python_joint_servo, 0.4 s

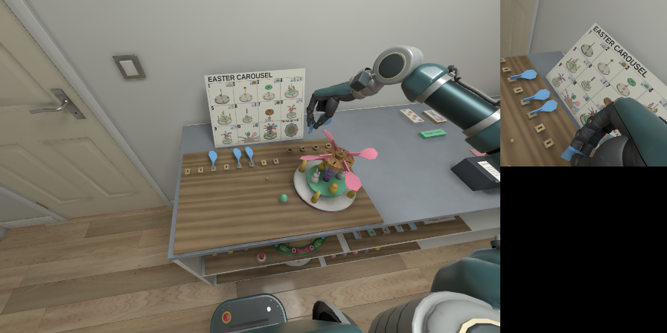R joints 82 73 -72 98 103 -63 -4, 540 -275 262, -8 17 -98, 86 51 2, 0, tips 15 39 124, 23 54 126, 7 54 126, -10 41 58, -21 40 53. Torso joints 754. Base. Camera 128 -17 619, 61 -9 -79, -15 -99 0
arm.servo_j([1.433, 1.274, -1.264, 1.718, 1.795, -1.103, -0.077])
arm.gripper.move(0.000)
arm.move_thumb(0.015, 0.039, 0.124)
arm.move_index(0.023, 0.054, 0.126)
arm.move_middle(0.007, 0.054, 0.126)
arm.move_ring(-0.010, 0.041, 0.058)
arm.move_little(-0.021, 0.040, 0.053)
torso.move(0.754)
base.move(0.000, 0.000, 0.000)

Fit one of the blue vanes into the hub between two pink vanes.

arm.servo_j([1.429, 1.544, -1.258, 2.111, 1.265, -1.126, 0.913])
arm.move_thumb(0.016, 0.047, 0.122)
arm.move_index(0.023, 0.051, 0.124)
arm.move_middle(0.006, 0.049, 0.123)
arm.move_little(-0.021, 0.041, 0.052)
